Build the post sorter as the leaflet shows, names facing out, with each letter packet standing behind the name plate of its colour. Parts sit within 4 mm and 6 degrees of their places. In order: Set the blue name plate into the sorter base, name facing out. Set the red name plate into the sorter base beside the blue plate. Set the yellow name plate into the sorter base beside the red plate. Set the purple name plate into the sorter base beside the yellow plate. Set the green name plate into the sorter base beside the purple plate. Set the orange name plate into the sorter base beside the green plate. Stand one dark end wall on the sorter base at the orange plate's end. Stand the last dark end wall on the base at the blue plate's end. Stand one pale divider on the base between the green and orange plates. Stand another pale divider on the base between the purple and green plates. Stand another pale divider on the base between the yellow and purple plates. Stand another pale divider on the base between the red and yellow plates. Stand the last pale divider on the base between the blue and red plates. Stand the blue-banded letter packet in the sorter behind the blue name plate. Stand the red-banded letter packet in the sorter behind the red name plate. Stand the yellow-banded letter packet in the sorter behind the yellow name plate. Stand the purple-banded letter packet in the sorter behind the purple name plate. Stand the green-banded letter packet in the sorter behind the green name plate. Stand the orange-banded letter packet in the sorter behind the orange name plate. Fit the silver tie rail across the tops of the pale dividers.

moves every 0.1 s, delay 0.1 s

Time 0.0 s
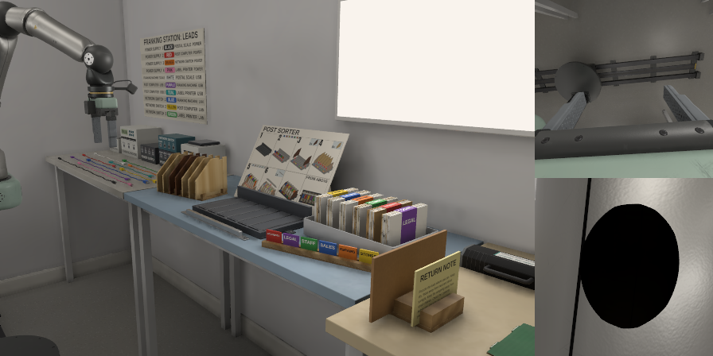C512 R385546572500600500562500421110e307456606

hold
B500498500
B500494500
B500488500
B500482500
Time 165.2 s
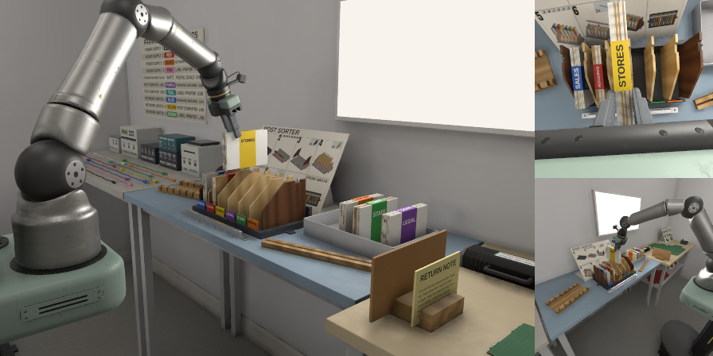C512 R474546603529593524564500423022e423467508

R497549503
R500546501
R501535500
R500523500
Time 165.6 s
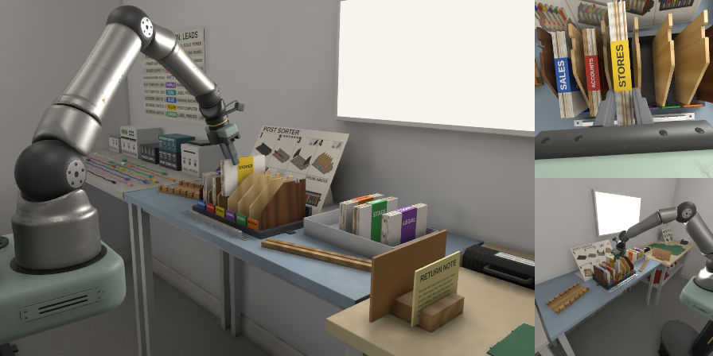C512 R473568604529593524564500423022e424473514

R500510500500500500500
hold
hold
hold
R500507500
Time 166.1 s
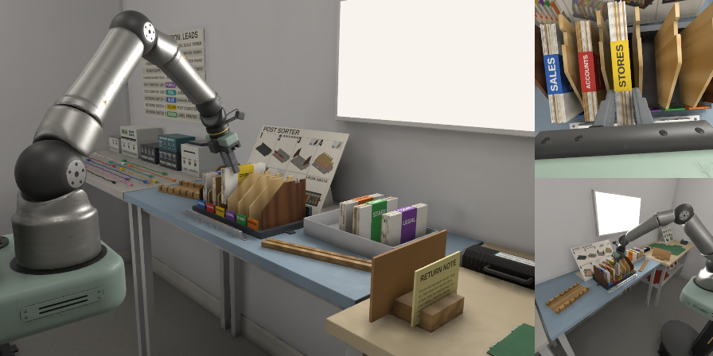C512 R473572604529593524564500423022e424476516

R500515500
R500517500
R500514500
R500511500
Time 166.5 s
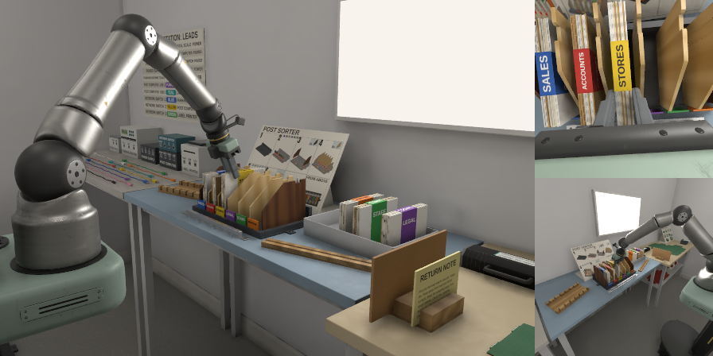C512 R473577604529593524564500423022e425477518

R500507501
R500503500
hold
hold
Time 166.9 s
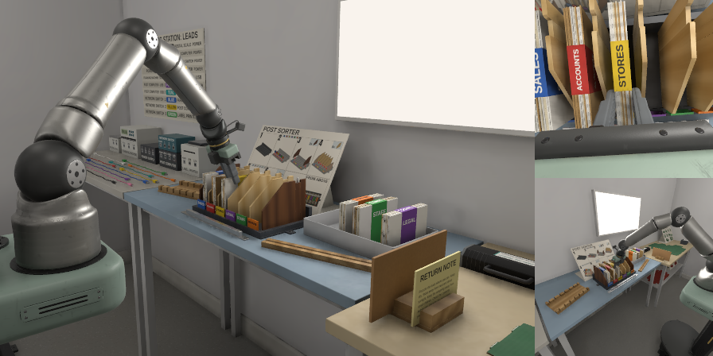C512 R473580604529593524564500423022e425479519

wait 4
R500501500499500500514
hold
R500501500500500500500
hold
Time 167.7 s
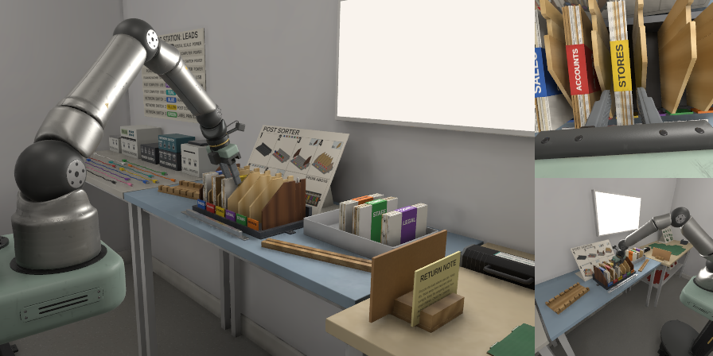C512 R473581604529593524564500423036e425479520

hold
R500499500
R500493500
R500485500
R501477499
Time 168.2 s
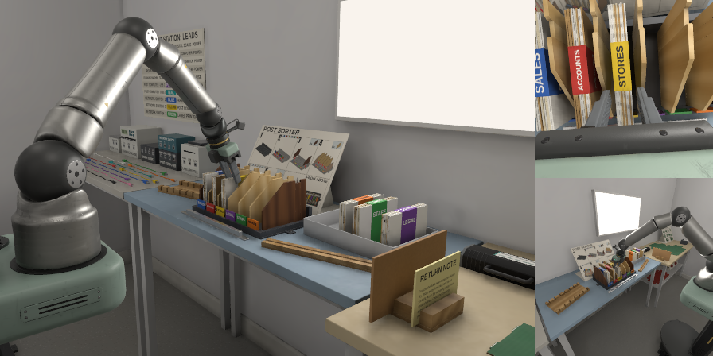C512 R473579604529593524564500423036e425479519

R503471497
R510474492
R519485485
R529494477
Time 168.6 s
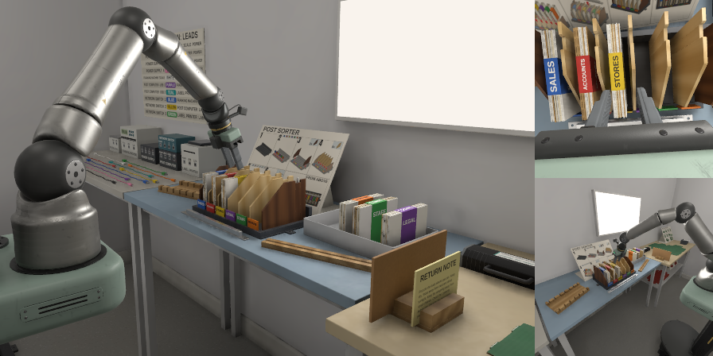C512 R476568602529593524564500423036e425474514

R535498471
R539500468
R541500468
R541500468
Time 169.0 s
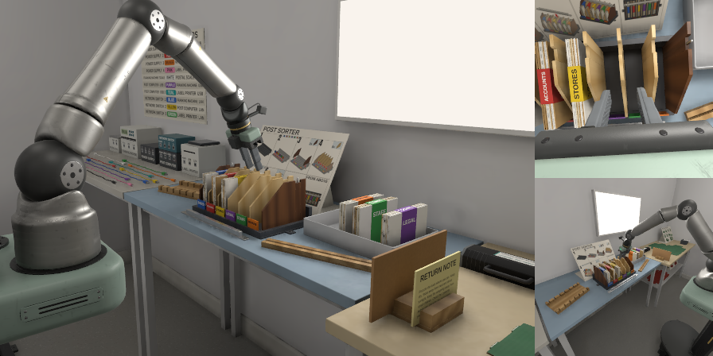C512 R493567588529593524564500423036e432470507

R540500467
R540500467
R540500467
R540500468
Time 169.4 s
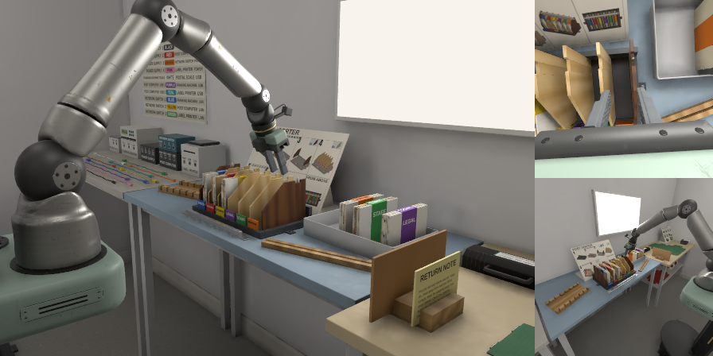C512 R511567574529593524564500423036e441469500

R541500468
R541501467
R541500467
R540500468
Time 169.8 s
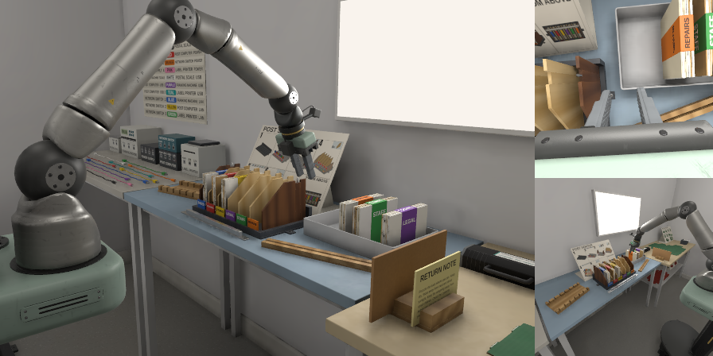C512 R529567559529593524564500423036e451470492

R540501468500501500500
R540500467
R540500467
R540500467
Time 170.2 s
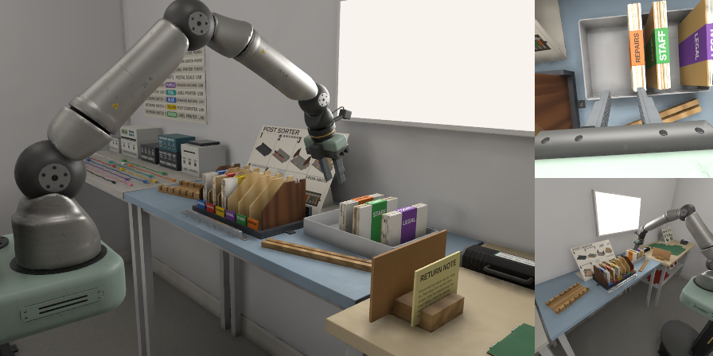C512 R547567545529593523563500422036e461474485

R541500467
R540500468
R540500468
R537502470
